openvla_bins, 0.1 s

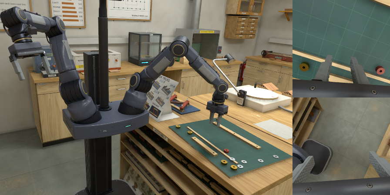R -432 -91 912, 32 94 12, -48 27 -83, 110. L 395 148 1345, -5 94 33, 64 28 -71, 36. Base. Camera 675, 4 -94 -33

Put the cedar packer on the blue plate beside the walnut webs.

128 128 128 128 128 128 255 133 136 107 128 133 130 83 128 128 128
